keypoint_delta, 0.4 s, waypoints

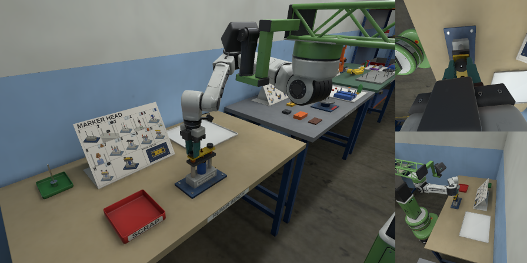R -20 508 812, 0 100 0, -75 0 66, 27. Base. Camera 1484, 0 45 89, 100 0 0

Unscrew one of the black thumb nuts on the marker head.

R501500499483501535514501465 B500500500
